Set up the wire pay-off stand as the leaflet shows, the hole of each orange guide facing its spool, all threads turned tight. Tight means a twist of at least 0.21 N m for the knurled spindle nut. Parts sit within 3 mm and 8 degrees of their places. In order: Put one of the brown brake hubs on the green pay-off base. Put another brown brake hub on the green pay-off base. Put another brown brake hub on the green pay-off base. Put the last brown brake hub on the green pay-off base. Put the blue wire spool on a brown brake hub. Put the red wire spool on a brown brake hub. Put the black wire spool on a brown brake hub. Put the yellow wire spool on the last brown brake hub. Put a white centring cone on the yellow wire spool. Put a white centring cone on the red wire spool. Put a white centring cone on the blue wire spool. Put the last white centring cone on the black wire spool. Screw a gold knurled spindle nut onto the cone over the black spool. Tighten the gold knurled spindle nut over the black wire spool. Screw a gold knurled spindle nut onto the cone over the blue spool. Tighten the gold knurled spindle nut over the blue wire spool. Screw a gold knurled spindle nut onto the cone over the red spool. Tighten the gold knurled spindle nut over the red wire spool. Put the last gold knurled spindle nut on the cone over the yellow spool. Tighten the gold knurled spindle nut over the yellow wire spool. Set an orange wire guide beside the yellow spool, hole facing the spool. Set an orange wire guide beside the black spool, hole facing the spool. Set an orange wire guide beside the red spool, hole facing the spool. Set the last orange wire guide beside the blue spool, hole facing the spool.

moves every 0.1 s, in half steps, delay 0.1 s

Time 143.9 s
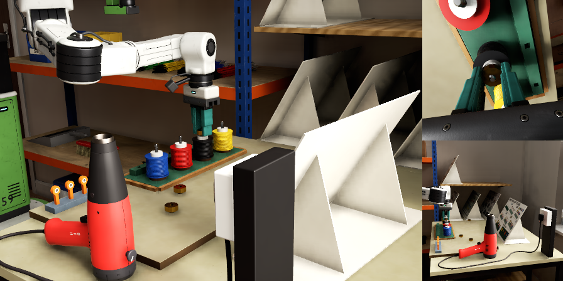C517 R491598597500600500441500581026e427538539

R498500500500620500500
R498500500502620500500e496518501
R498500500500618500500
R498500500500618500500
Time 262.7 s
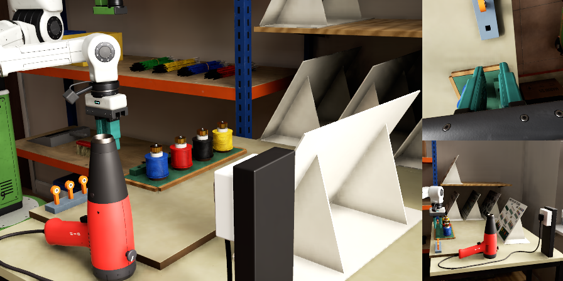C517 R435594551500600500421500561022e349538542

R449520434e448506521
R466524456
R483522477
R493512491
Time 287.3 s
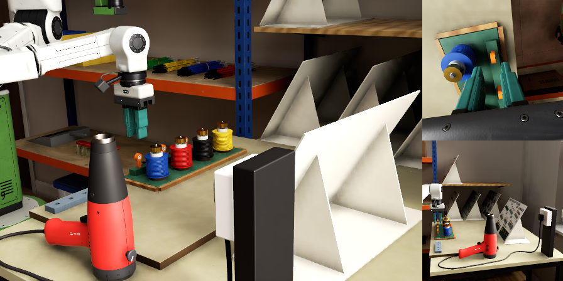C517 R450590571500600500421500561026e371541538

R500488500
hold
R500500500
hold
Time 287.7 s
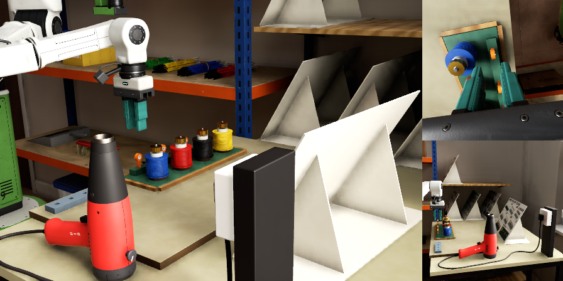C517 R450587571500600500421500561026e371539538

R500498500500500500540
R498482498500500500540
R499464494500502500540
R499446480500510500540e494432497
R500436462500522500540e484416496
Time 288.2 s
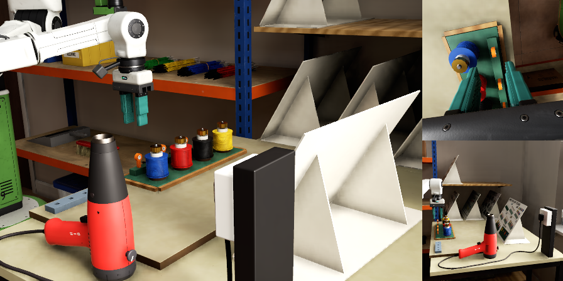C517 R450582571500600501422500562042e371536538

R500442435500538500540e478436501
R498462417500548500539e475472502
R498478405500552500500e475484504
R499492401500554500500e479490503
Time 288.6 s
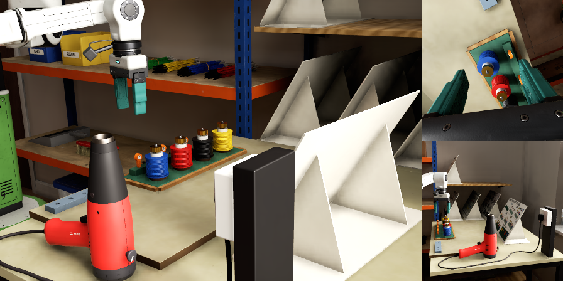C517 R450571556500600500443500582078e367524538

R500498405500554500500
R499496415498552500500
R498502435500542500500
R499500453500530500500
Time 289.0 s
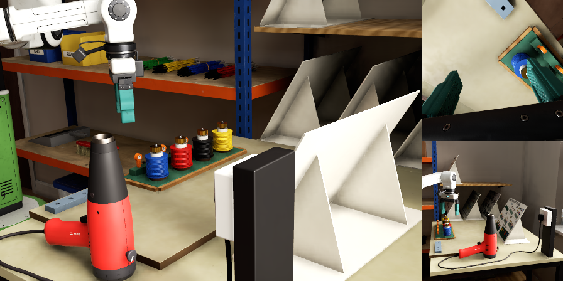C517 R450571537500600500477500597094e364522538

R500500476498516500500
hold
hold
hold
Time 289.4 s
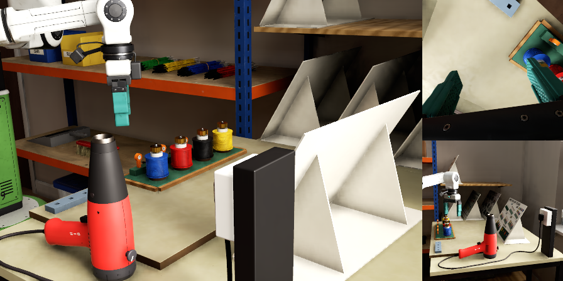C517 R450571532500600500488500599094e364522538

hold
hold
hold
hold
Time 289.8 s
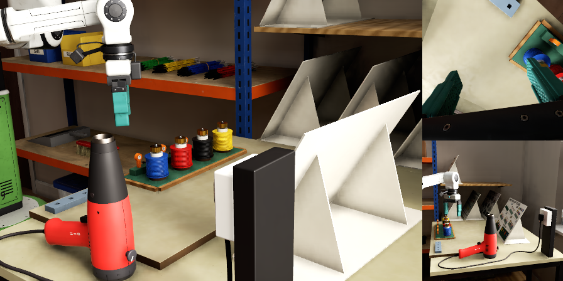C517 R450571532500600500487500599094e364522538

hold
hold
hold
hold
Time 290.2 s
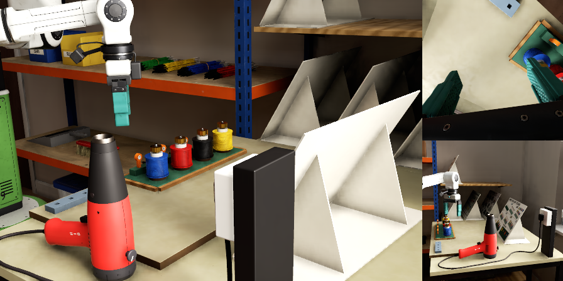C517 R450571533500600500487500599094e364522538

done
